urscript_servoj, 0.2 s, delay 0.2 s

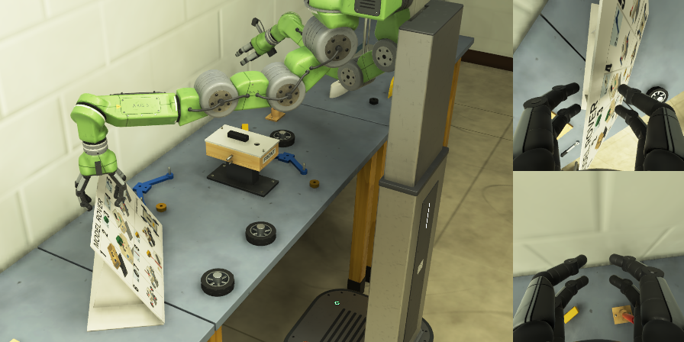R joints 15 -14 52 74 28 -74 102, 648 -319 259, 76 -9 -64, -12 -99 0, 32, tips 18 -24 146, 18 24 147, -18 25 147, -18 -24 146. L joints 48 49 31 16 40 -118 37, 490 647 250, 0 0 -100, -71 -71 0, 56, tips 18 36 147, 18 -36 147, -18 -36 147, -18 35 147. Torso joints 826. Base. Camera -632 1773 1293, 43 -73 -53, -86 -51 0
servoj([0.2616, -0.2442, 0.9135, 1.2892, 0.4854, -1.2890, 1.7785]) # right
rq_move(191) # right
set_thumb([0.018, -0.024, 0.146]) # right
set_index([0.018, 0.024, 0.147]) # right
set_middle([-0.018, 0.025, 0.147]) # right
set_ring([-0.018, -0.024, 0.146]) # right
servoj([0.8327, 0.8498, 0.5460, 0.2790, 0.6937, -2.0584, 0.6464]) # left
rq_move(142) # left
set_thumb([0.018, 0.036, 0.147]) # left
set_index([0.018, -0.036, 0.147]) # left
set_middle([-0.018, -0.036, 0.147]) # left
set_ring([-0.018, 0.035, 0.147]) # left
set_torso([0.826])
set_base([0.000, 0.000, 0.0000])

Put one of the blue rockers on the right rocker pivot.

servoj([0.2517, -0.2664, 0.9257, 1.3013, 0.4790, -1.3137, 1.7968]) # right
rq_move(176) # right
set_thumb([0.018, -0.030, 0.146]) # right
set_index([0.018, 0.030, 0.147]) # right
set_middle([-0.018, 0.030, 0.147]) # right
set_ring([-0.018, -0.030, 0.146]) # right
servoj([0.8314, 0.8438, 0.5708, 0.2726, 0.7043, -2.0770, 0.6581]) # left
rq_move(141) # left
set_ring([-0.018, 0.036, 0.147]) # left
set_base([0.000, 0.000, 0.0001])
